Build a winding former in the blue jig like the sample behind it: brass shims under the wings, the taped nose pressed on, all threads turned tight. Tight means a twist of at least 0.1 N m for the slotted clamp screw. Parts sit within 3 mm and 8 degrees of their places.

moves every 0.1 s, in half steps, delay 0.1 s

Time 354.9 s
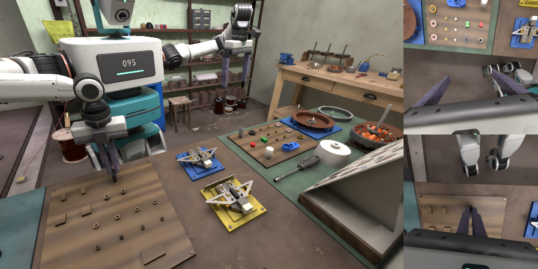C531 R433603360500600500593500538009e367526324 L539560459500600500426500433128e528527525

R518450506500498500500
R539454514e544466504
R570462524500496500500e580466505
R597472535500496500500e611470512
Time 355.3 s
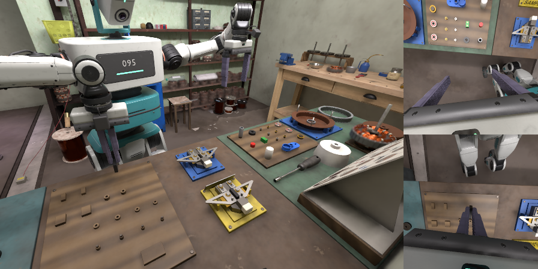C531 R437593361500600500592500539009e371520325 L539560459500600500426500433128e528527525

R613482542500496500500
R620490545500494498500
R622496545
R624500545500496498500
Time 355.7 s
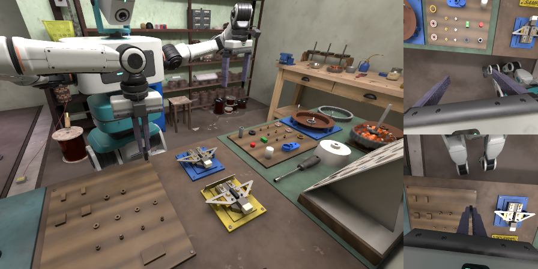C531 R460589370499600500591501542009e398515329 L539560459500600500426500433128e528527525

R624506545500496498500
R621510543498496496500
R603516535498494496500
R582520527
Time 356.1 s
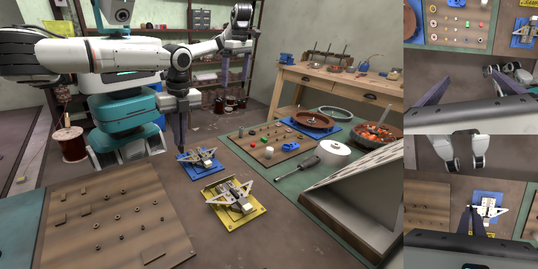C531 R487590380499600500589501545009e423517342 L539560459500600500426500433128e528527525

R555524517500496498500
R530526507
R512524501
R502518498
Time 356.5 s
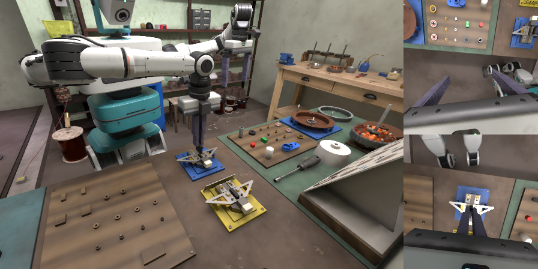C531 R500594385499600500588501547009e433522351 L539560459500600500426500433128e528527525

R500512498
R500508498
hold
hold
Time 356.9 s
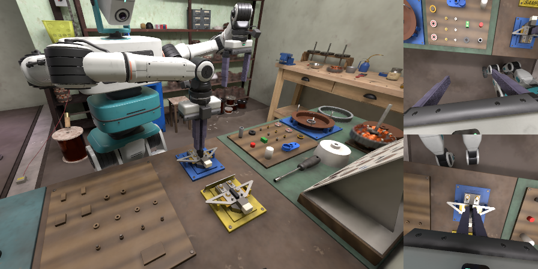C531 R500598384500600500588500547009e434523351 L539560459500600500426500433128e528527525

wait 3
R500500500
R500502500
R502506500
R502510500
R500510500
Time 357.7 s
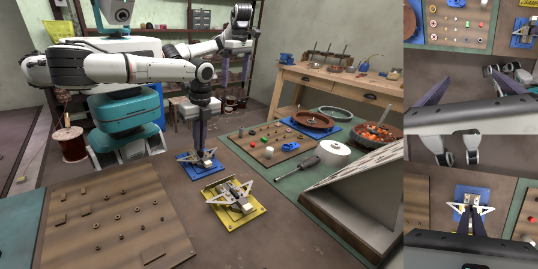C531 R500599384500600500588500547009e434524351 L539560459500600500426500433128e528527525

R498510500500498498500
R500510500
R500512500500500500500
R500512500
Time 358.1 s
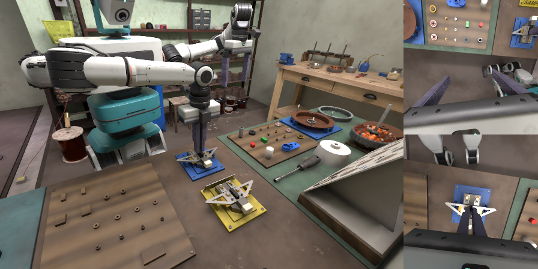C531 R500601384500600500588499548009e434525350 L539560459500600500426500433128e528527525

R500510500
R500510500
R500508500
hold
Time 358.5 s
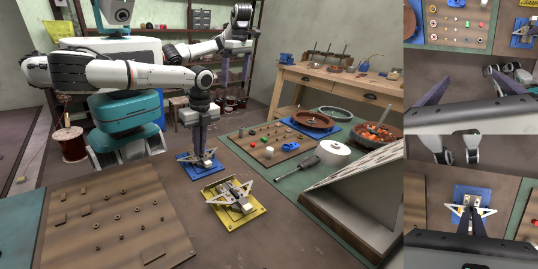C531 R500604384500600500588500548009e434526350 L539560459500600500426500433128e528527525

hold
R500502500500500500510
R500502500500500500505
hold
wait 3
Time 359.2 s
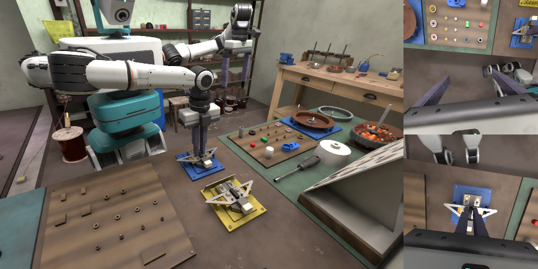C531 R500604384500600500588500548014e434526350 L539560459500600500426500433128e528527525

R500500500
R500494500
R500484500
R500466500
R498450502500500500540
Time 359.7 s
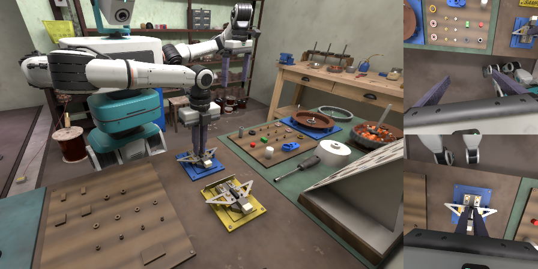C531 R500602384500600500588500548014e434525350 L539560459500600500426500433128e528527525

R491434505500500500540
R485424511500500500540
R474422520500500500540
R463424527500500502540
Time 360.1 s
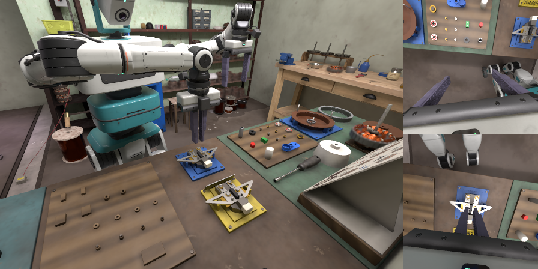C531 R499588386501600500588499548022e432518350 L539560459500600500426500433128e528527525

R453432534500500502540
R448442538500500500540
R453460534500500500540
R463474527500500502540
